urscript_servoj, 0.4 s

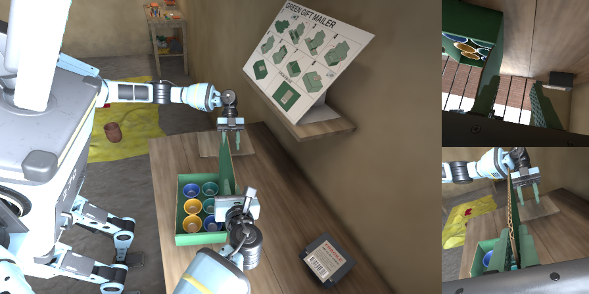R joints 108 44 -95 90 -16 43 -87, 549 -66 1035, 1 97 -25, 100 -1 0, 12. L joints 85 38 -54 67 -65 78 -74, 598 186 942, -3 -82 -57, 100 -3 -1, 43. Torso joints 431. Base. Camera 445 -442 1553, 12 71 -69, 99 -11 6
servoj([1.8892, 0.7732, -1.6561, 1.5626, -0.2824, 0.7539, -1.5226]) # right
rq_move(228) # right
servoj([1.4760, 0.6662, -0.9429, 1.1734, -1.1337, 1.3646, -1.2922]) # left
rq_move(155) # left
set_torso([0.431])
set_base([0.000, 0.000, 0.0000])

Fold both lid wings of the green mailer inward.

servoj([1.8881, 0.7815, -1.6550, 1.5748, -0.2838, 0.7472, -1.5221]) # right
rq_move(255) # right
servoj([1.4740, 0.6647, -0.9434, 1.1814, -1.1371, 1.3516, -1.2796]) # left
set_base([0.000, 0.000, 0.0002])
